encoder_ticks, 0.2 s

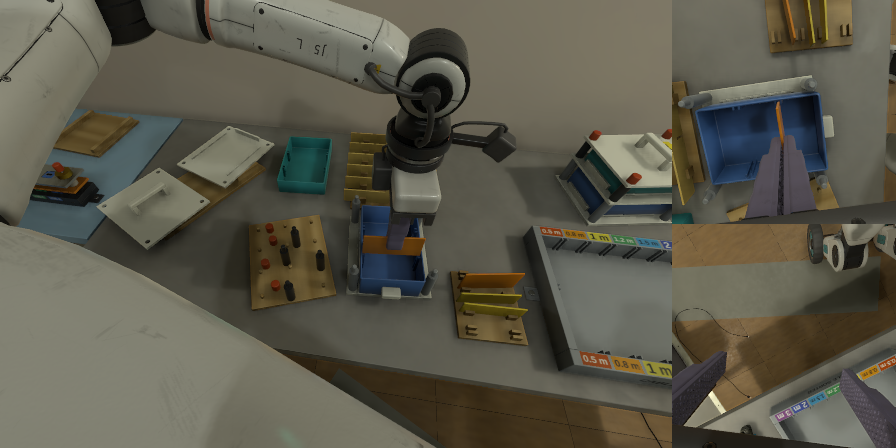R joints 139 88 -116 116 -78 109 -132, 329 -425 219, 0 0 -100, 30 95 0, 128. L joints 104 28 -107 105 -81 76 9, 429 92 98, 1 -1 -100, -91 -42 0, 2. Torso joints 333. Base. Head 29 52. Camera 136 37 495, 54 30 -78, 48 -88 0
3629,3045,724,3373,1161,3293,545,128,3231,2368,831,3238,1131,2917,2146,2,333,0,0,2048,2374,2636

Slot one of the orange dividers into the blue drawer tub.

3629,3044,724,3373,1161,3292,546,128,3228,2358,828,3225,1133,2922,2142,1,333,0,0,2048,2374,2635
